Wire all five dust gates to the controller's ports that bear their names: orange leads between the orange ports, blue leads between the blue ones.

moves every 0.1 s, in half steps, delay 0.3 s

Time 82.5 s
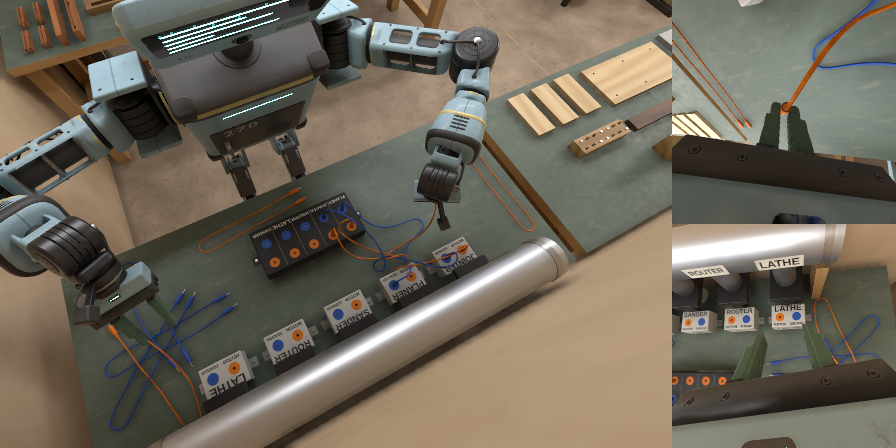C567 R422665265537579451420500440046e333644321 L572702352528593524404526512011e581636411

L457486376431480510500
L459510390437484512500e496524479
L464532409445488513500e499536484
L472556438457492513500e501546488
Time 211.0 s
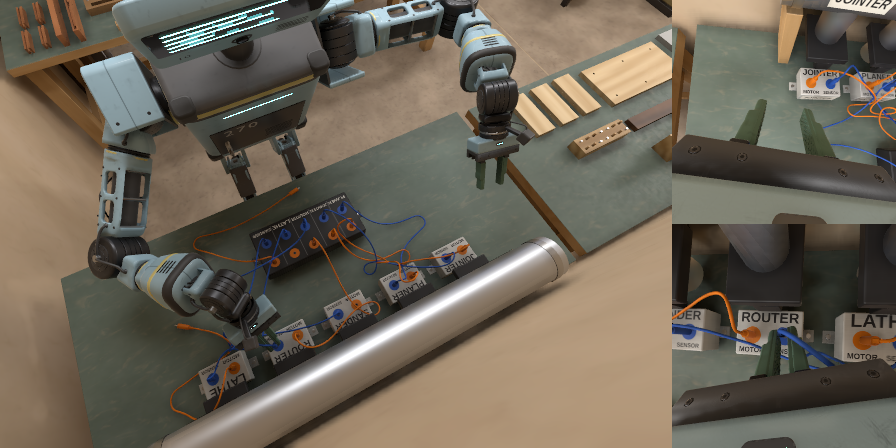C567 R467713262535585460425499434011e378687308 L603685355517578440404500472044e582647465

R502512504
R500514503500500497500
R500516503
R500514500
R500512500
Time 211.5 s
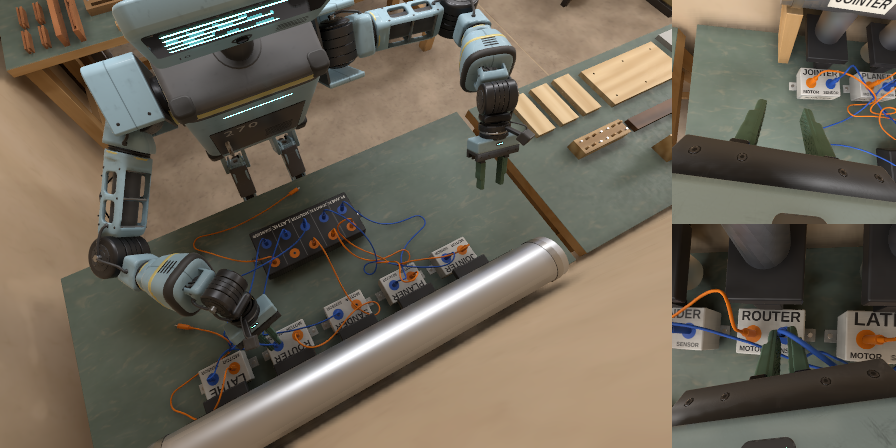C567 R468714262535585460425500434011e378688309 L603685355517578440404500472044e582647465

R500512500
hold
hold
R500518500
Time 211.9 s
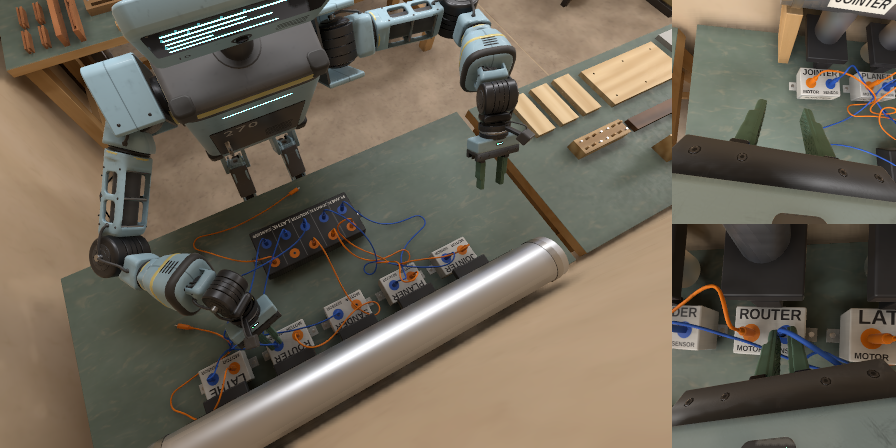C567 R468717263536584460425500434011e377689310 L603685355517578440404500472044e582647465

R500526500
R500530500
R500532500
hold
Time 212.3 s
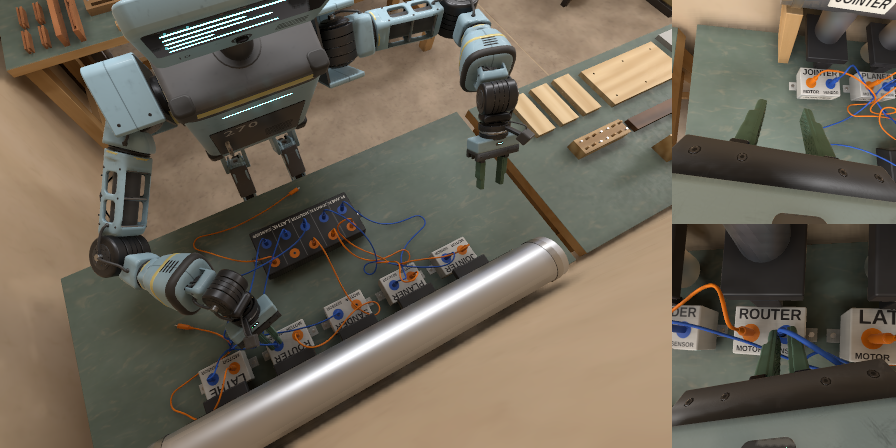C567 R468717263537584459425500434011e377690310 L603685355517578440404500472044e582647465

R500526500
R500510500
R500500500
R500498500
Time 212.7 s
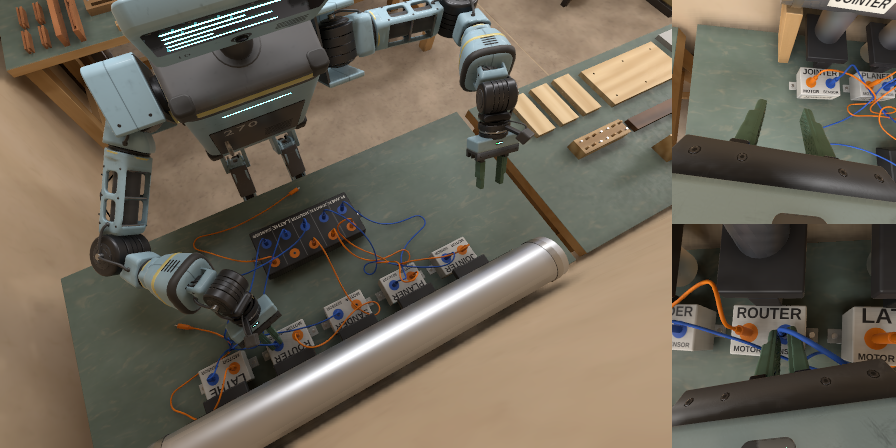C567 R468719263537583458425500434011e376691310 L603685356517578440404500472044e582647465

hold
hold
hold
hold
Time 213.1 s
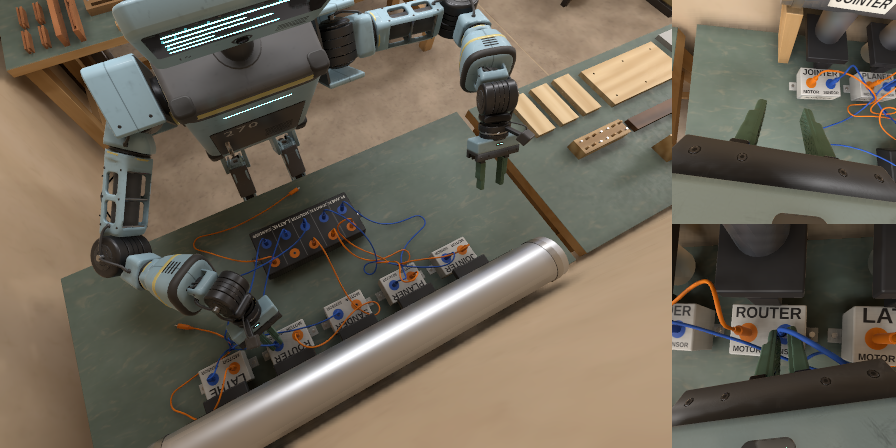C567 R468719263536584460425500434011e377690310 L603685355517578440404500472044e582647465

R500498500500500500515
R500500500
hold
hold
hold
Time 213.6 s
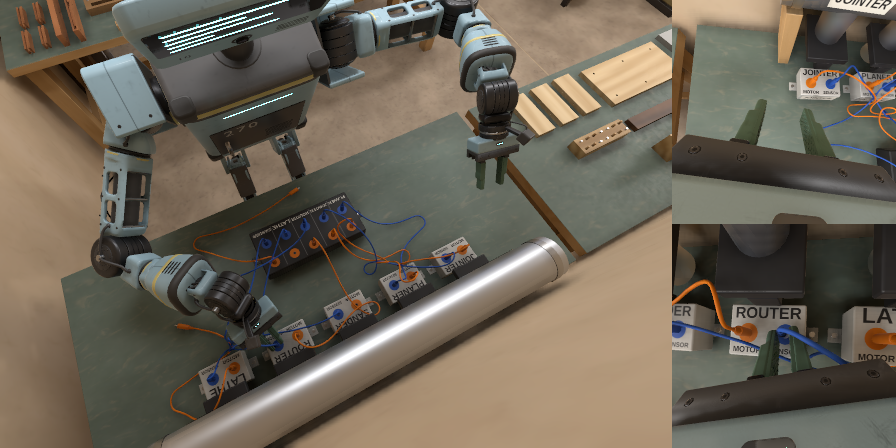C567 R468719263536584460425500434022e377690310 L603685355517578440404500472044e582647465

hold
R499496502
R495488506
R490472510500500500503
R487452513
R482432514502500504500e492464484
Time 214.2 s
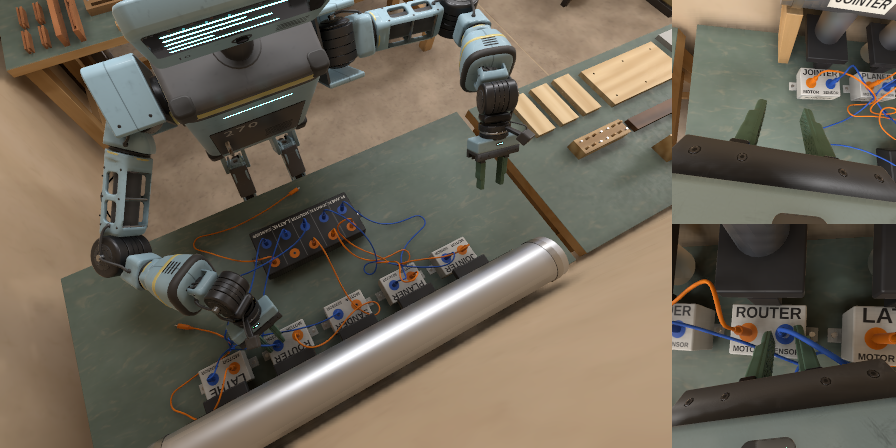C567 R468718263536584460425500434026e376690310 L603685355517578440404500472044e582647465

R475420513503498512500
R457424513508492526506
R432442513514486544500
R408464515522480560507e502424474
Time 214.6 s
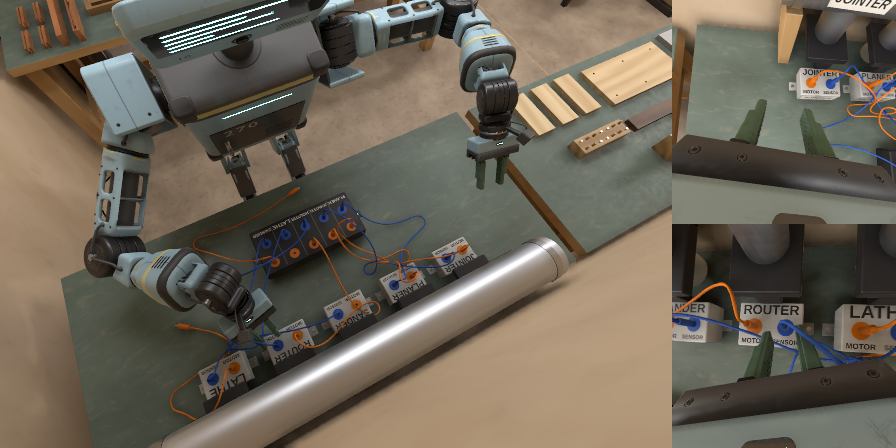C567 R465709265535585460425500434029e375686308 L603685355517578440404500472044e582647465

R391484517528476572500e490406477
R390496518529476570504e488406483
R402502515529478560500e489424491
R412508513528482552500e494434495
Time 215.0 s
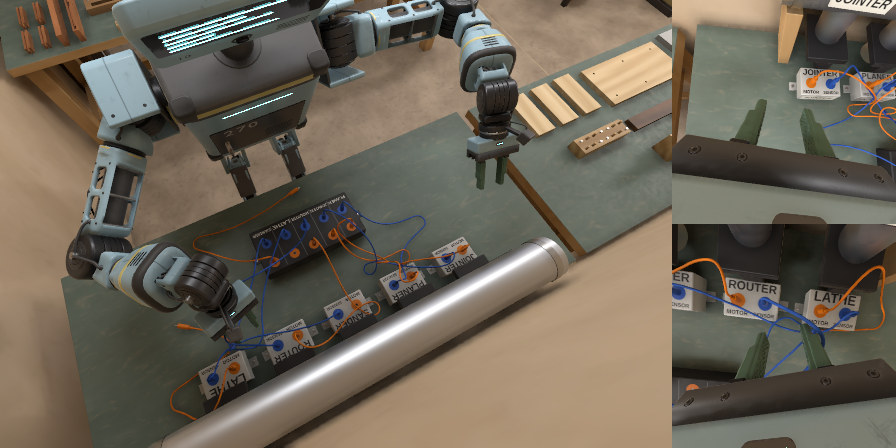C567 R451696268511595470435485426042e375673303 L603685355517578440404500472044e582647465

R416516514529482550500e501430496
R415526515534482551500e507432498
R415534515535482552500e520442497
R416546514538484552500e531462496
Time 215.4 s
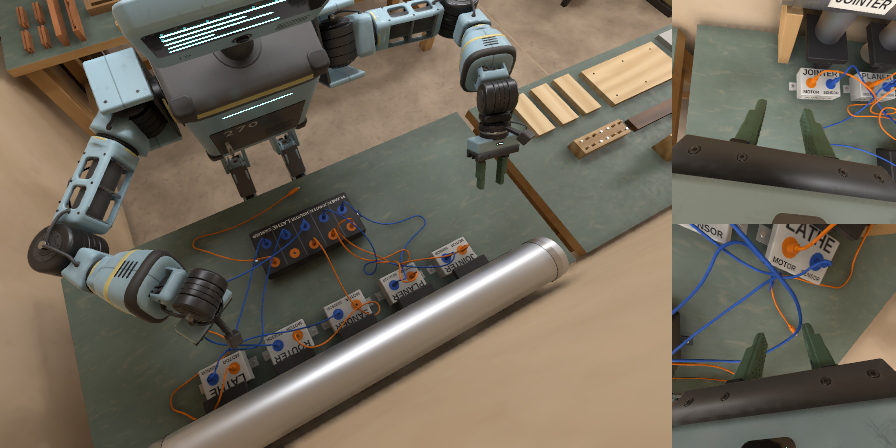C567 R429696271469595489458476412046e373655301 L603685355517578440404500472044e582647465

R422560513541486549500e543486493
R443564509530490536500e543502493
R466562504518494522500e539508495
R485550503507498510500e528510496
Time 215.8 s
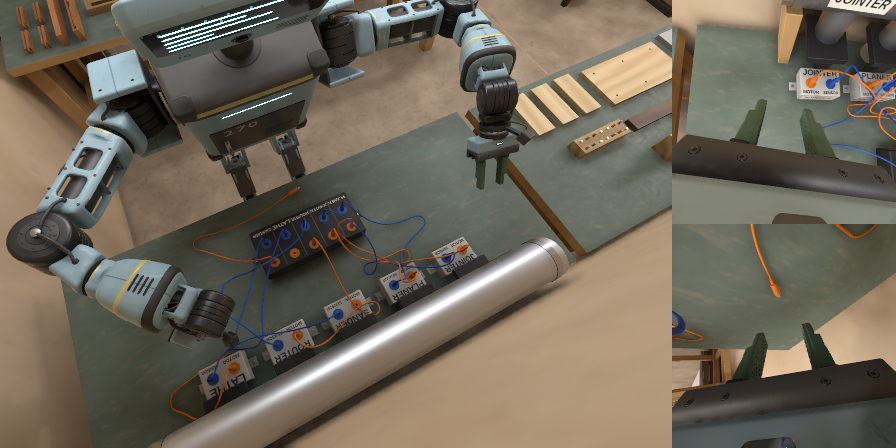C567 R411703274436577505478488403046e376643300 L603685355517578440404500472044e582647465

R496534502
R500516500500500500500
hold
hold
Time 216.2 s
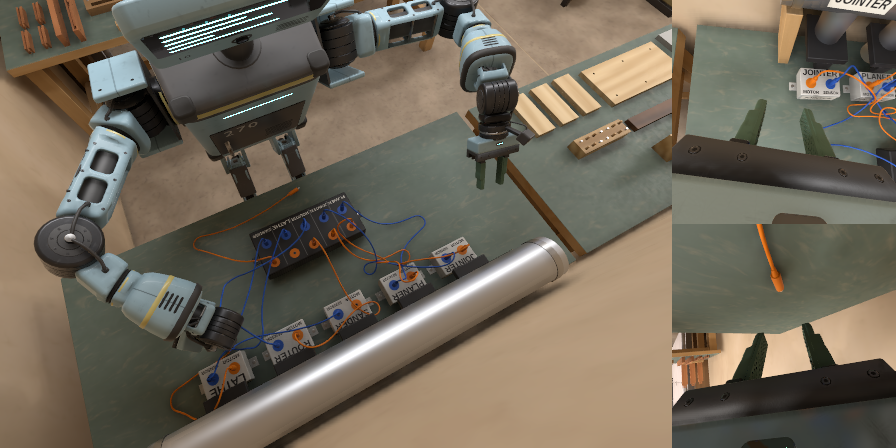C567 R402716275422561513484500401046e384644299 L603685355517578440404500472044e582647465

hold
R498512499500498500495
R498526496500498500485
R496542495
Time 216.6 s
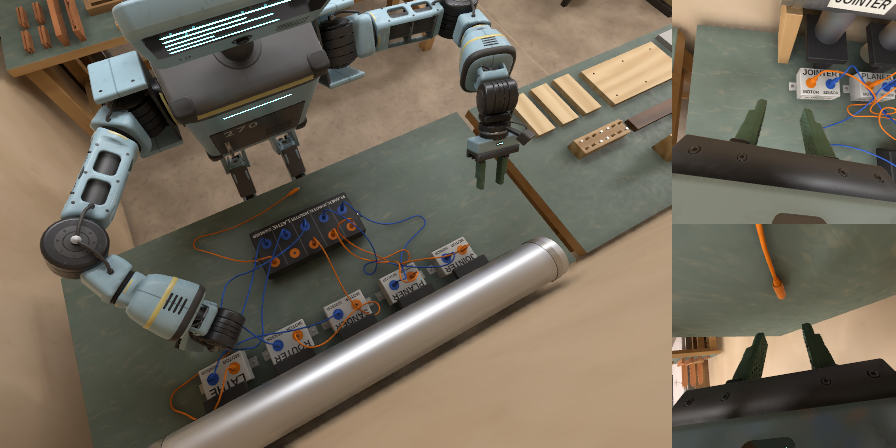C567 R402718275422561513484500401046e385645299 L603685355517578440404500472044e582647465

R498552493500498500500
R498552496
R498544499
R500528500
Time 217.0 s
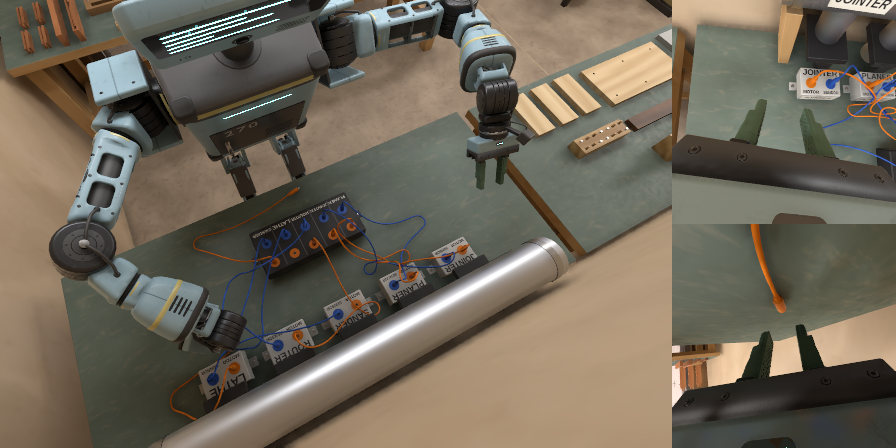C567 R401724274422561512485500401031e386649299 L603685355517578440404500472044e582647465

R501514498498500499497
R501506498
R501506498
R501506498498500499472
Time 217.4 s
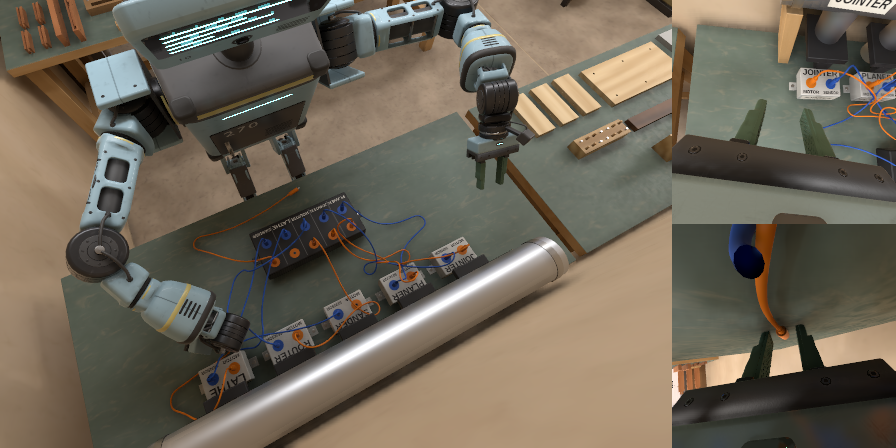C567 R401732274422561512485500401031e388655299 L603685355517578440404500472044e582647465

hold
hold
hold
hold
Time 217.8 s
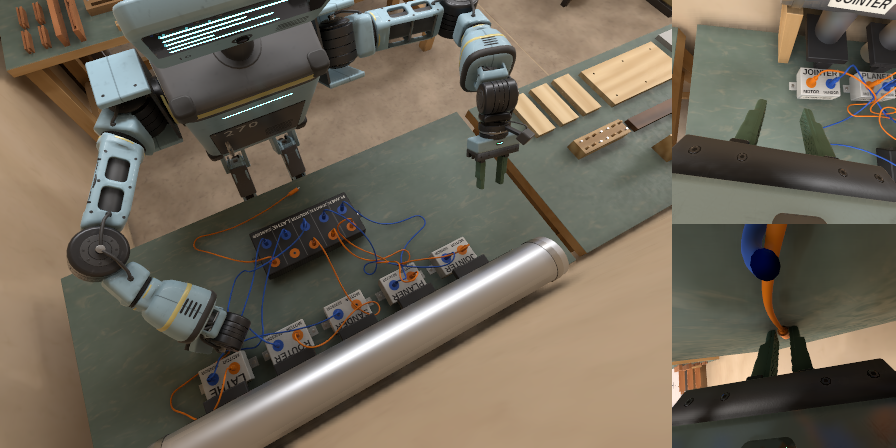C567 R401732275422561512485500401012e389655299 L603685356517578440404500472044e582647465

hold
R499494494
R504480495494500498500e494476501
R512450497488502493500
R524426498483506489500
R542412505472510484500
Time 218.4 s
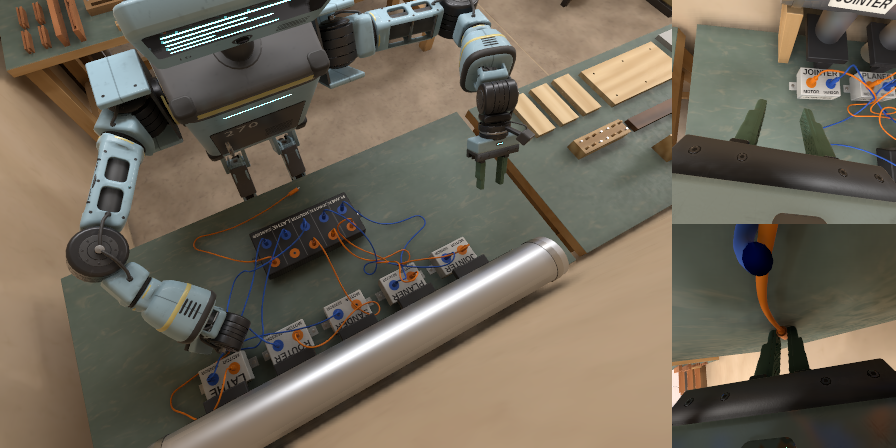C567 R402731274422561511485499401011e388654299 L603685355517578440404500472044e582647465

R559406512464514477500e477434507
R574410522456518471500e483436509
R586420533453522466500e487444510
R591432545451526462500e494454511
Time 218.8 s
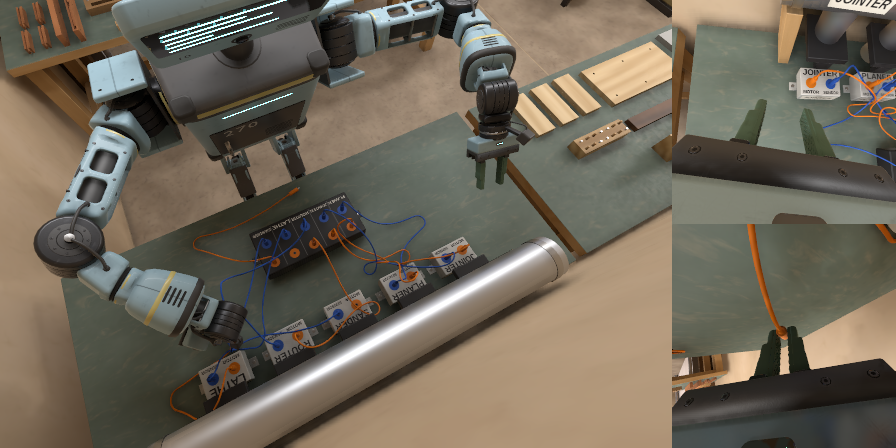C567 R409715274429570504479484403011e384644299 L603685355517578440404500472044e582647465

R594444555452528458500e500458510
R595458566454530455500
R591472575458530453500
R581482575463528456500
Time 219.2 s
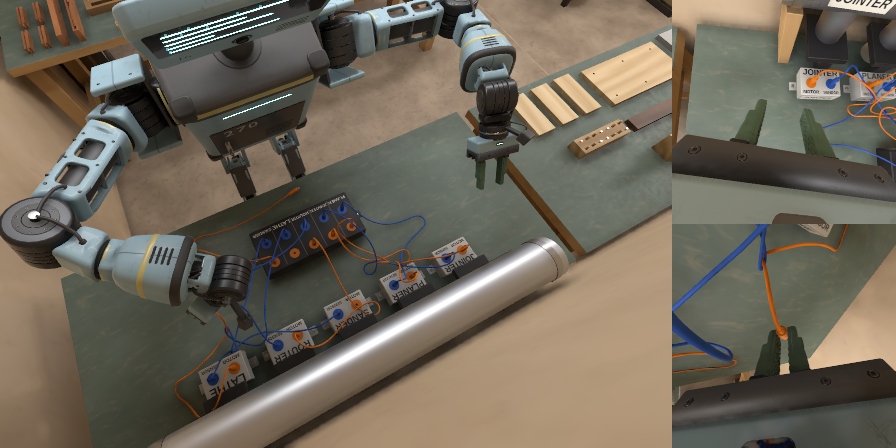C567 R427699283449585485457460419011e381632301 L603685355517578440404500472044e582647465

R569488568469524461500e535480504
R551494549479518471500
R532496530489512481500
R515500514496506489500
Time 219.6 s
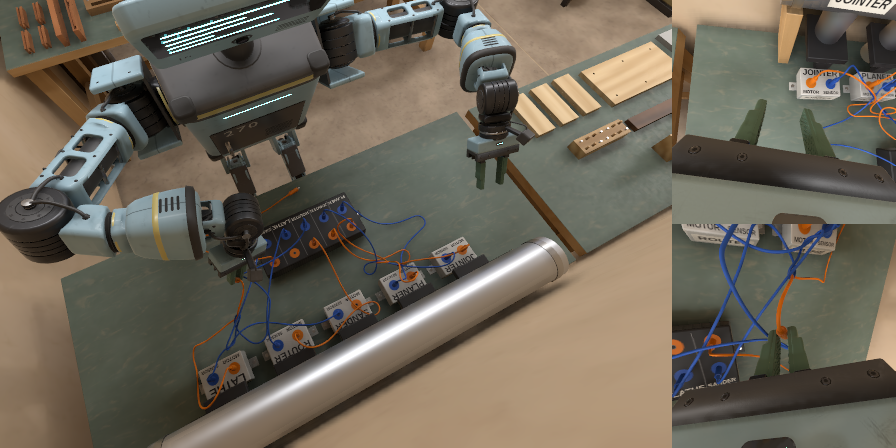C567 R445693298474590466429458444011e385626302 L603685355517578440404500472044e582647465

hold
hold
hold
R510500513495504494500
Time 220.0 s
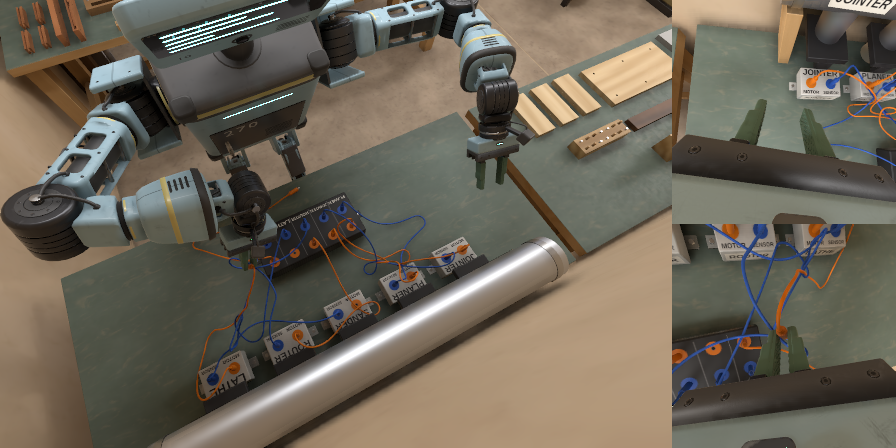C567 R451693304483590460420464453011e389624303 L603685355517578440404500472044e582647465

R524502528491508485500
R544504551484514472500
R560506569478520463500
R570514577476524456500e588500507
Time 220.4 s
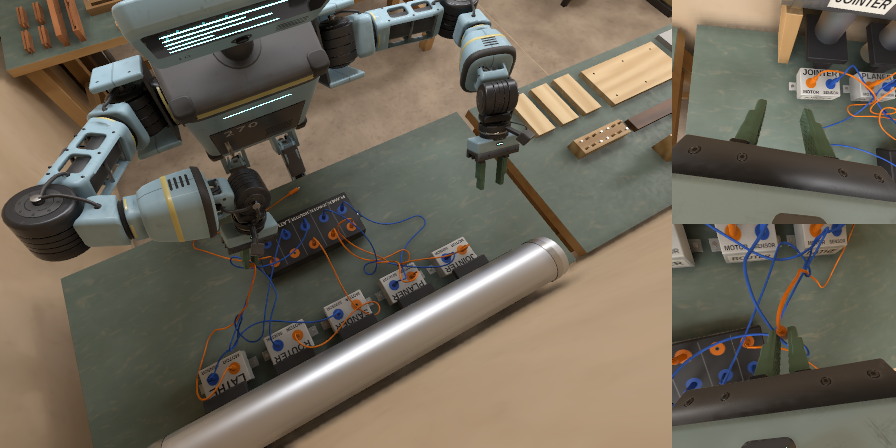C567 R453693306485590458417466455011e390624303 L603685355517578440404500472044e582647465

R570524569480522454500
R555542550485516463500
R538558527491512475500
R518570509495506486500
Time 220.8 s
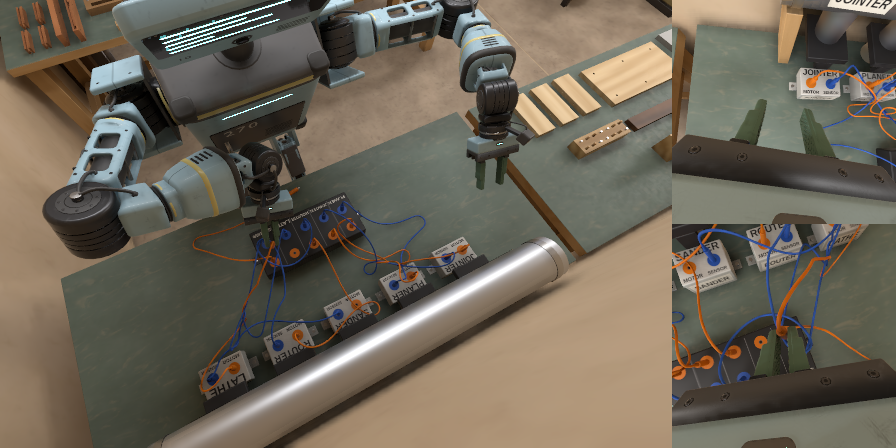C567 R465695320503584445405485472011e404624304 L603685355517579441404500472044e582647465

R506570502e526544500
R500554500e516530502
R497536500
R497518500
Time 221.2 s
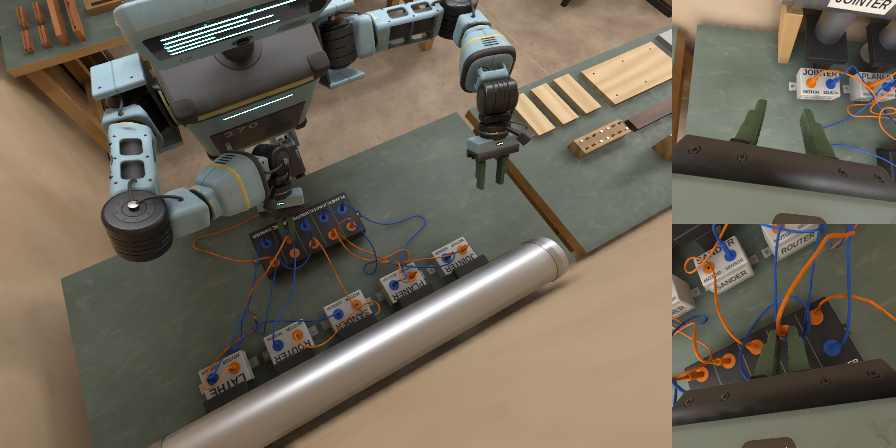C567 R472708326512579440402500480011e418633305 L603685355517578440404500472044e582648465

R499508502
hold
hold
R500488500
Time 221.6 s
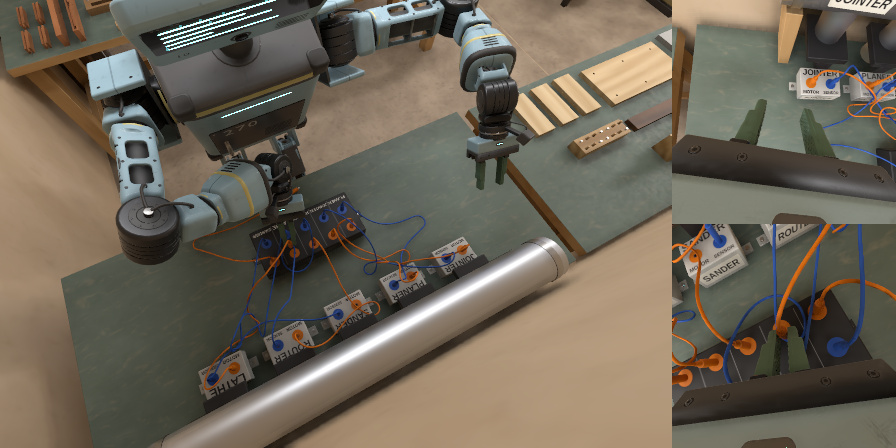C567 R472715326512579440402500479011e420638305 L603685355517578440404500472044e582646465

R498474499
R497456498
R497444498
R497438498e482454504
R497438498
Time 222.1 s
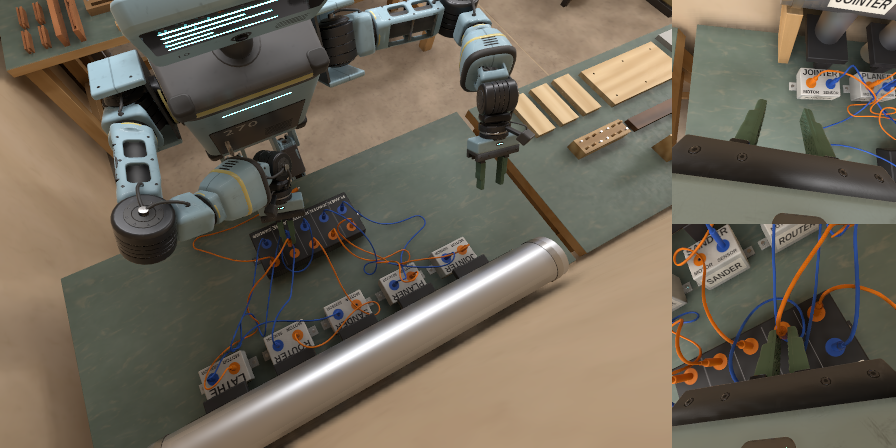C567 R472711326512579440402500479011e419637305 L603685355517578440404500472044e582646465

R497450500
R498466499
R498486499
hold
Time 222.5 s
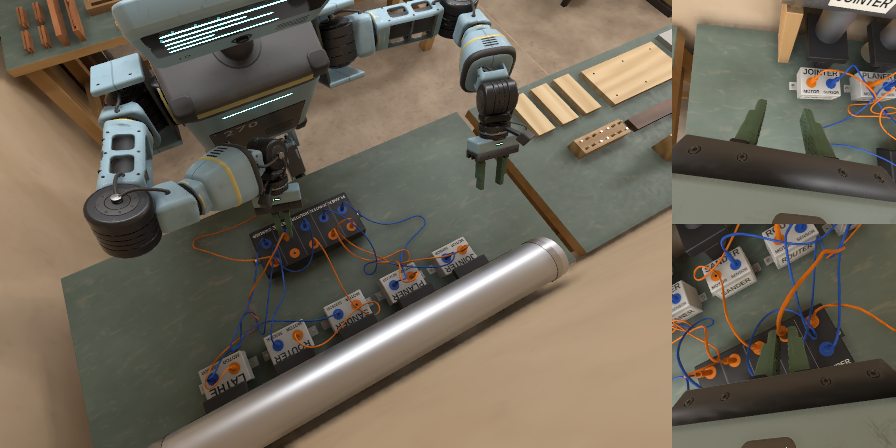C567 R471698325512579440402500479011e415628305 L603685355517578440404500472044e582647465

R500500500
hold
R501502498
R508510496
R516522492
R523542490
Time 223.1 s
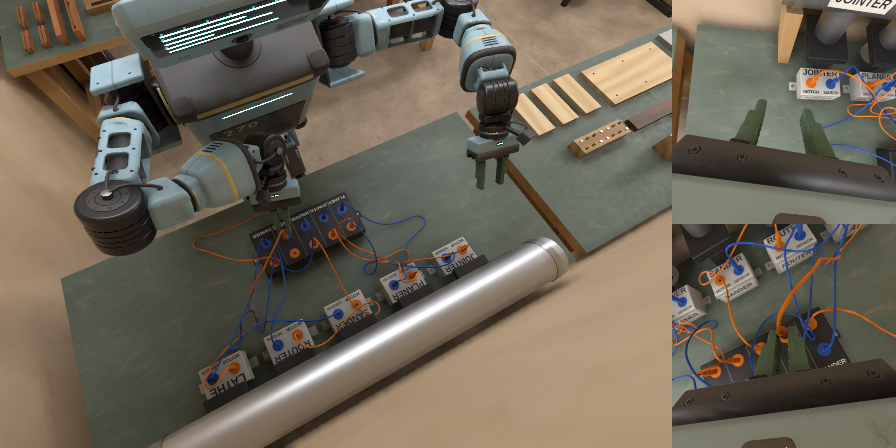C567 R471695325512579440402500480011e413626306 L603685355517578440404500472044e582647465

R521558489e522536497
R508566493e518540496
R497562498e512536497
R493546499e507526498
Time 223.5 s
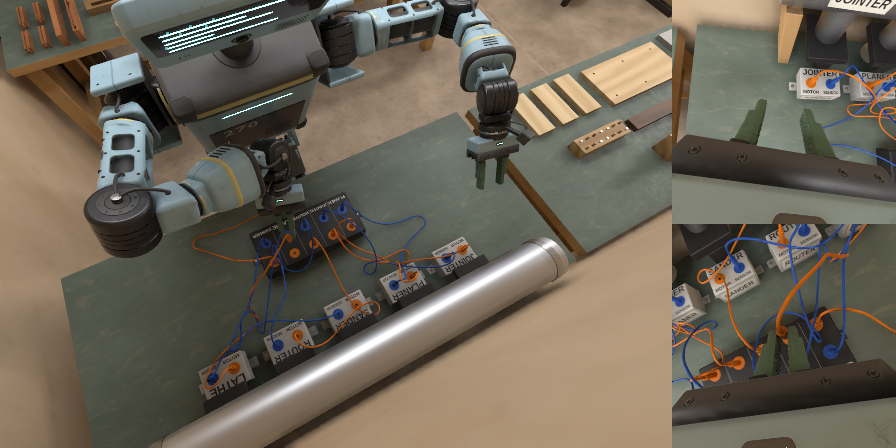C567 R475702323512579440402499480011e417631305 L603685355517578440404500472044e582647465

R493532499e502520497
R497516500e500510497
hold
hold
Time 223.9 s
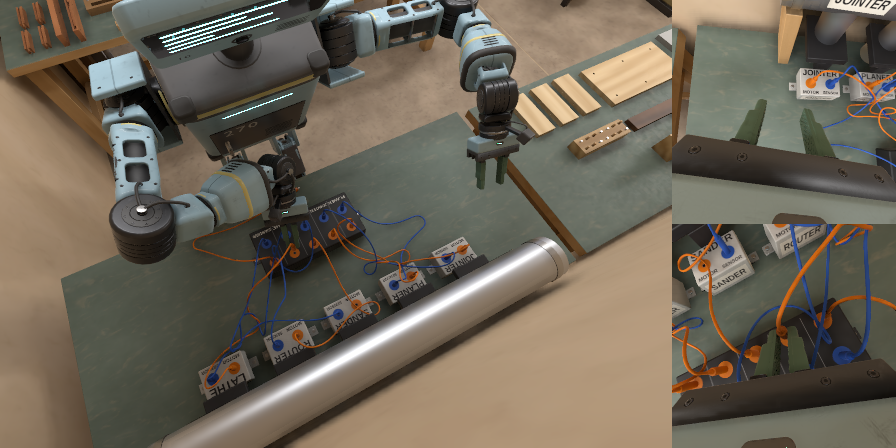C567 R474712323512579440402500479011e419637305 L603685355517578440404500472044e582647465

hold
hold
R500504500500502500500
R500508500
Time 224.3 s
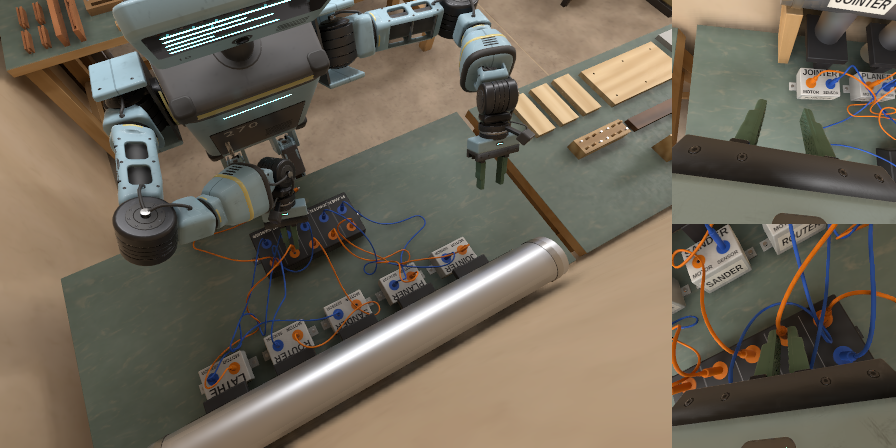C567 R474715323512579440402500479011e419638305 L603685355517578440404500472044e582647465

R501512498
R501514498
R500516500
R500516500
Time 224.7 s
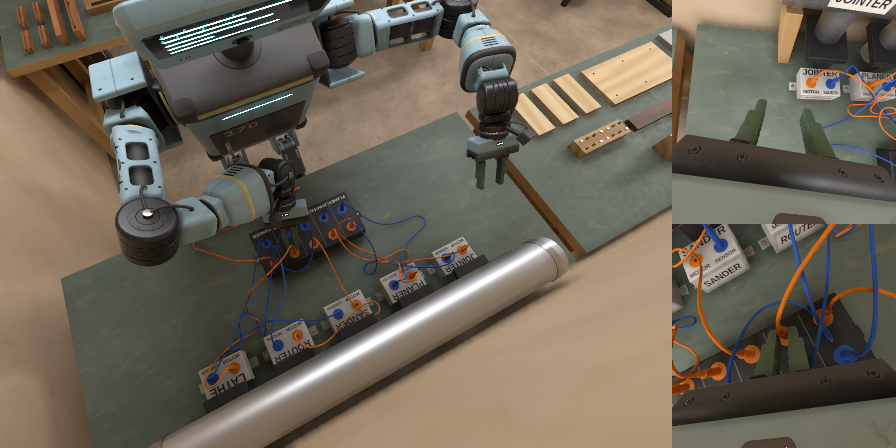C567 R474716323512579440402500480011e420639305 L603685355517578440404500472044e582647465

R500512500
R500512500
hold
hold
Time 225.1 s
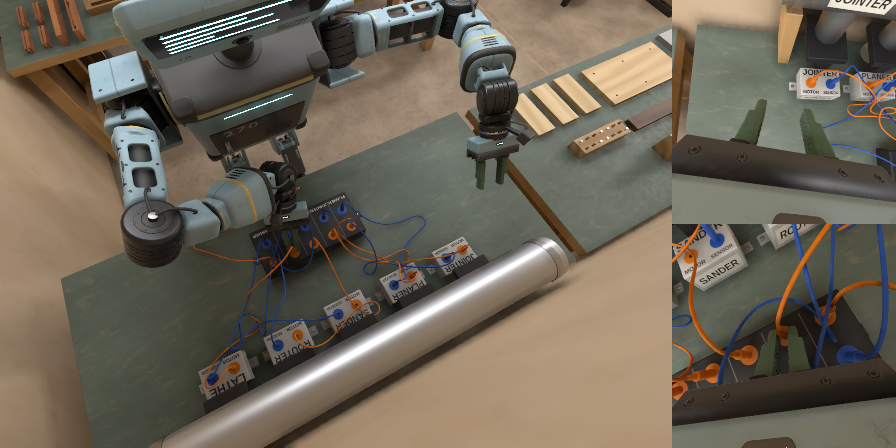C567 R474719322512579439402500480011e420641305 L603685355517578440404500472044e582647465

R500516500
R500524500
R500530500
R500528500
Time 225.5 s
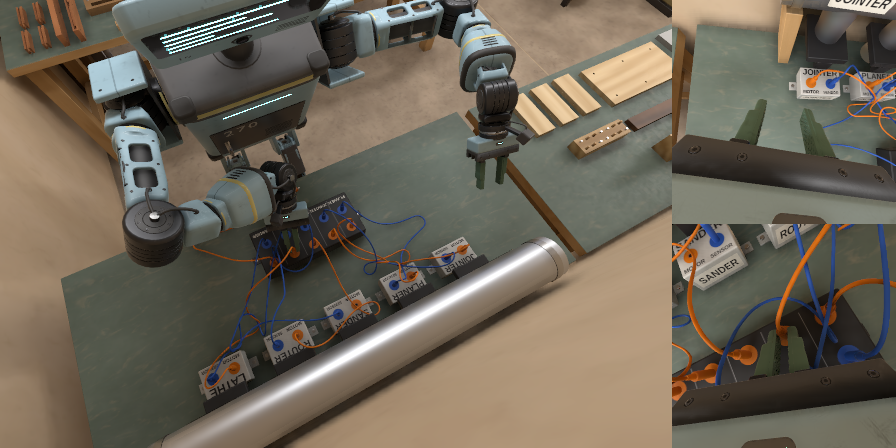C567 R474719323512578439402500480011e421642305 L603685355517578440404500472044e582647465

R500524500
R500518500e498500499
R500508500
R500500500
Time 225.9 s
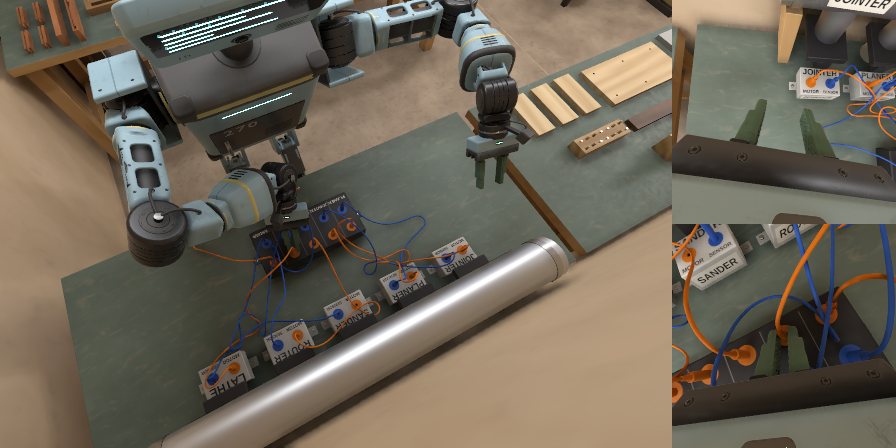C567 R474720323512577438402500481011e422643305 L603685356517578440404500472044e582647465

R500496500
hold
hold
hold
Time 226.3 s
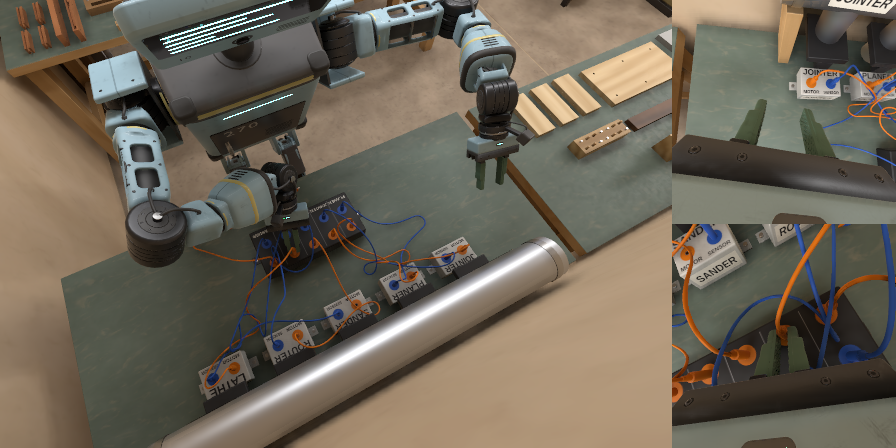C567 R474720323512579439402499480011e421642305 L603685355517578440404500472044e582647465

R500498500500500500515 L485502503505502496500
R501498498500500500516 L464506505512506491500
R500500500 L432510506521510483500
L407514509527514478500
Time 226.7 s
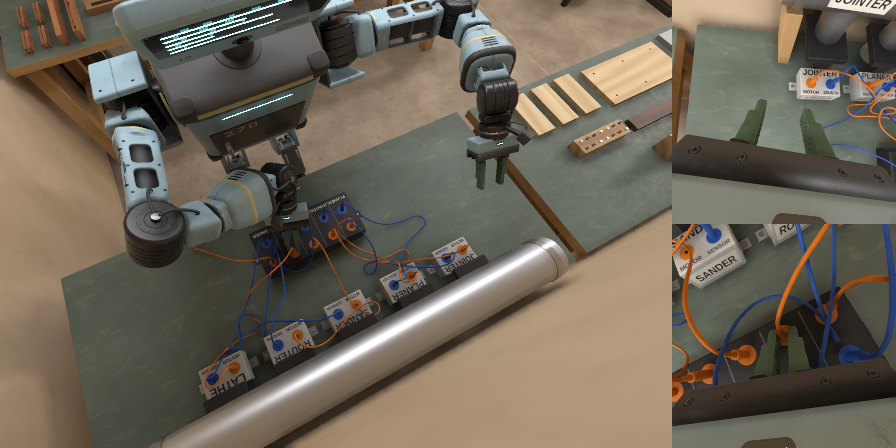C567 R474720322512579440402500480011e421642305 L603685355517579441404500472044e582647465

R496496505 L389516513534520476500
R497484510 L379518516540522475500e510452425
R497466518 L375518515542522475500
R496448522501500498503 L377516516543522477500
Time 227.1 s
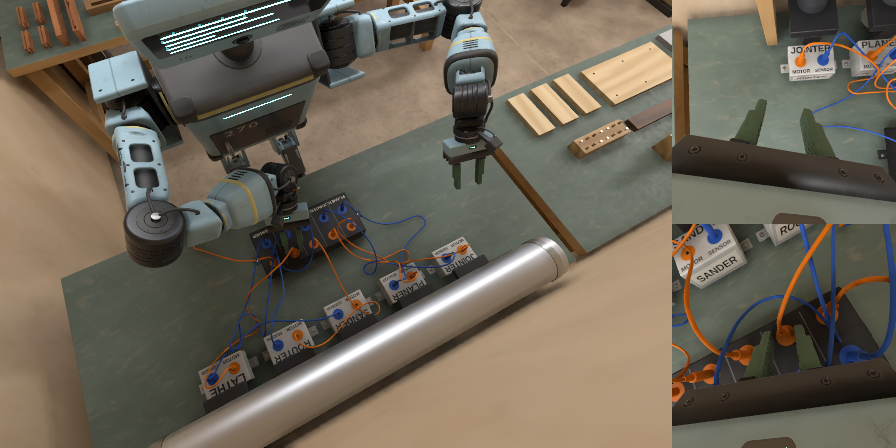C567 R475720323512579440402500480027e421642305 L586687357524585453403517482044e583645461

R491430515 L375520517543524480500
R487416500500498500504e469442501 L375518517542524482500e469436347
R474420475500494500500e436438494 L376518520543524483500e446436337
R461430449500490500505e399446487 L374518522545522484500
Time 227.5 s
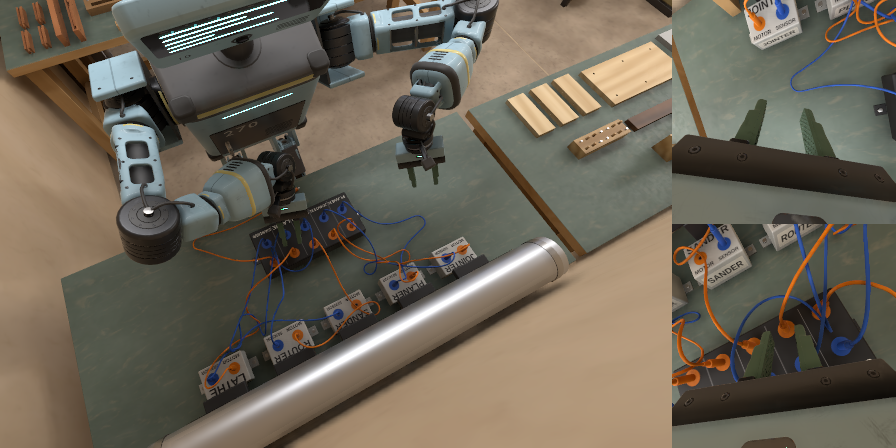C567 R474711326512579440402500480030e421638305 L559691360534591476407536507044e585634441

R447442428500486500500 L374518522545522487500
R441450416500484500506 L374516522545522491500
R436456413500484500500 L375518525545520491500
R433456413500484500503e346498520 L378522524543520493500
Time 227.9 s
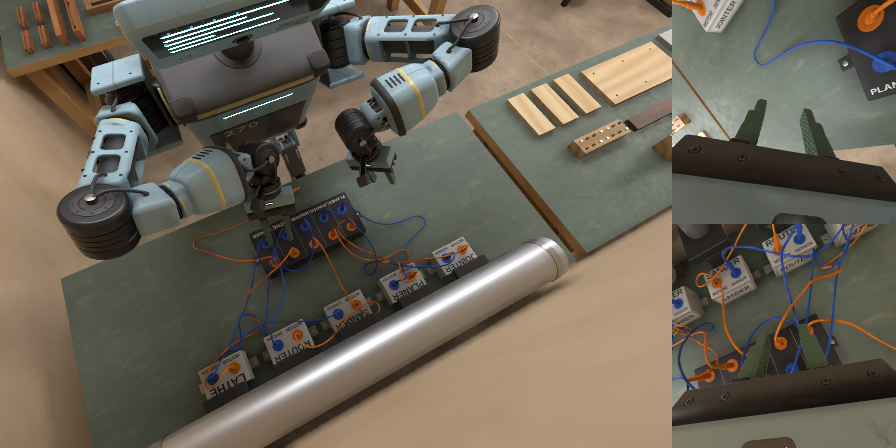C567 R467695319515579441403500475037e407626304 L532696365544590499416541536044e575621406

R429454415500484500500e355502534 L379528523544520496500
R428454417499484502500 L380536521544518496500
R427456418497482500500 L383546521541516496500
R427454418498482499500 L387552519540516498500e376572442
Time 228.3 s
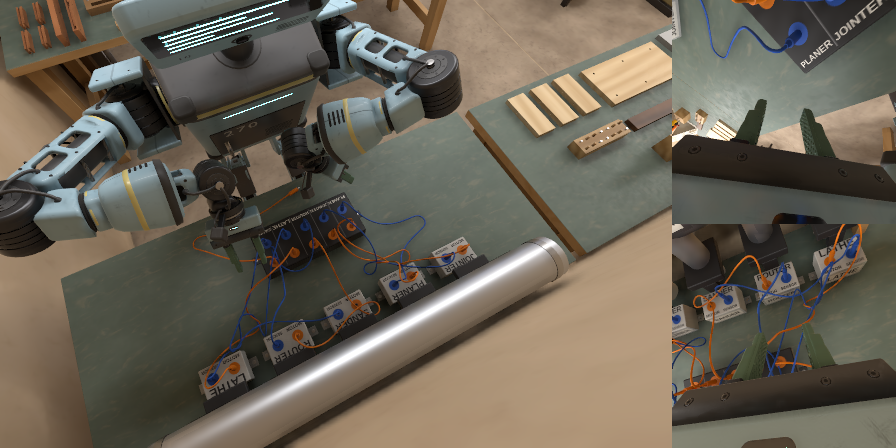C567 R453685300522580444407501463046e374624305 L505700370551584520426530560044e551622376

R426454420497484500500 L401554517536514500500
R426454423497484500500 L421552514529510502500e417582476
R432458427497484500500 L448540508519506502500e457582490
R440462434497486500500 L472528504510504500500e481568498
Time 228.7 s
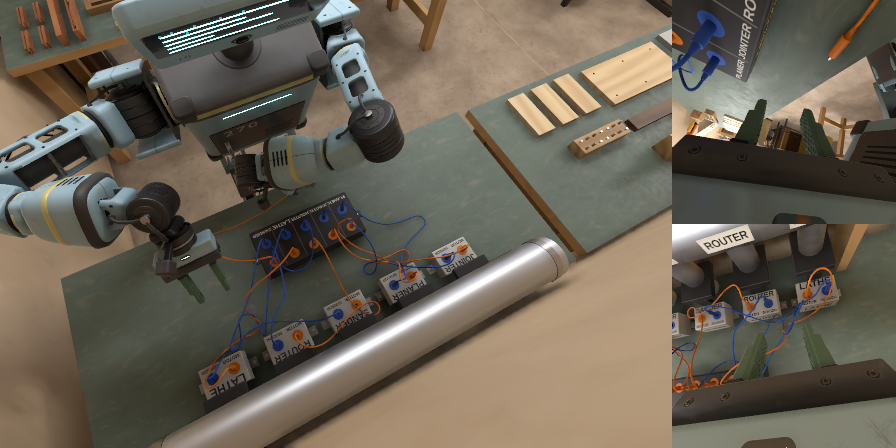C567 R438675282530580448412501452046e346629314 L480710375556573538435510576044e523636358

R457472451497490500500 L489514501e494536501
R472484471497494500500
R487492487
R497498498500498500500
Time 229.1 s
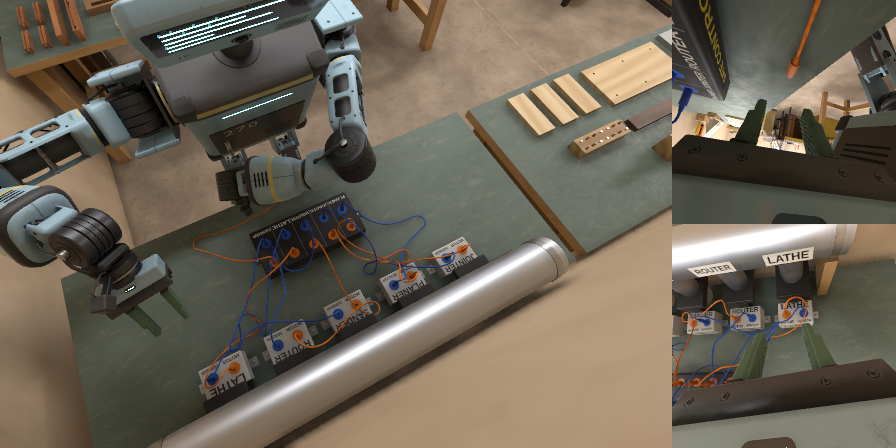C567 R424666267536579450418501442046e334634323 L470717376558568545439500579044e511653355

hold
hold
L500512500500500500496
R500500500 L500526500500500500486
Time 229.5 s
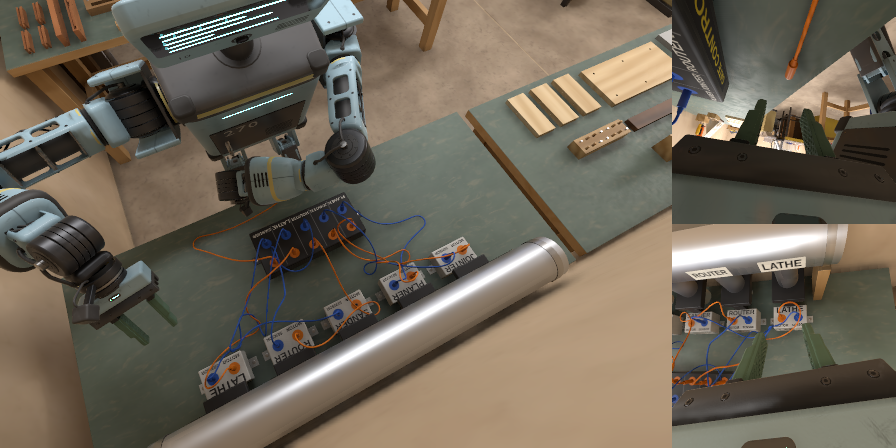C567 R422665265537579451420501440046e332636324 L470717376558568545439500579044e511654355

L502540501
L502550501
L500550500e499540504
L500542500500498500500
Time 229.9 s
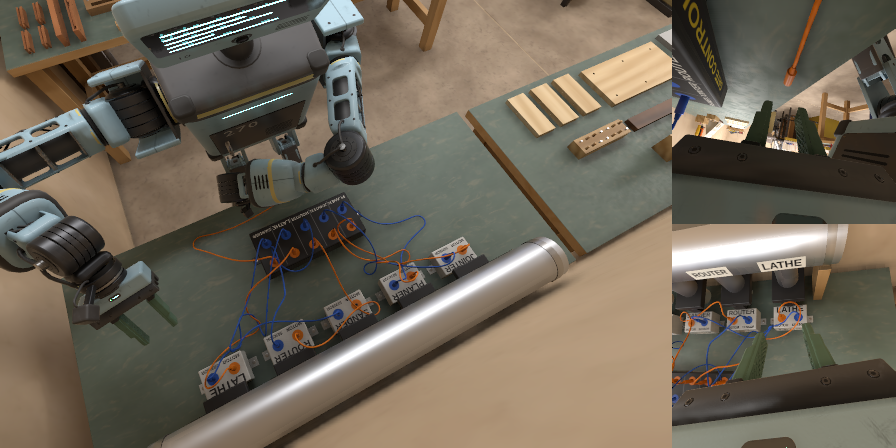C567 R422665265537579451420500440046e332636324 L470721376558568545439500579030e511656355

L500526500
L500514500500500500497
L500506500500502500497
L501506498499500502473
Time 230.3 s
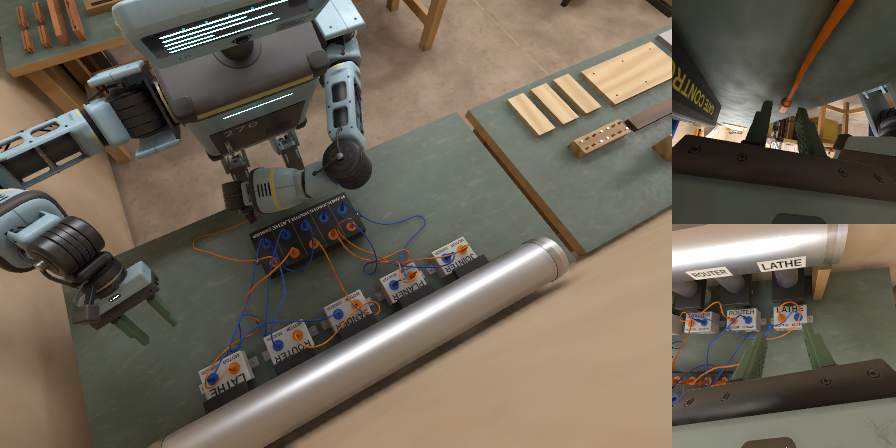C567 R422665265537579451420500440046e332636324 L470731376557568546438500578030e510664356

hold
hold
hold
hold
